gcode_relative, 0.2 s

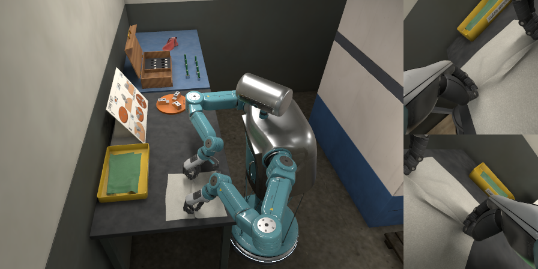R 452 56 19, 0 0 -100, 100 -1 0, 0, tips 16 39 122, 21 52 125, 5 52 124. L 455 239 18, -1 0 -100, -100 2 1, 1, tips 16 -41 123, 21 -54 125, 4 -59 123. Base. Camera 487 930 1089, -7 -74 -67, -99 11 -1

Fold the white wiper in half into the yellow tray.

T1 G91 G1 X0.3 Y0.4 Z11.5
T1 M100 (middle) 0.0 -1.1 -0.7
T2 G91 G1 X-0.4 Y-0.8 Z12.1 A0.0 B0.0 C0.0 S0.0
T2 M100 (middle) 0.0 0.9 0.0
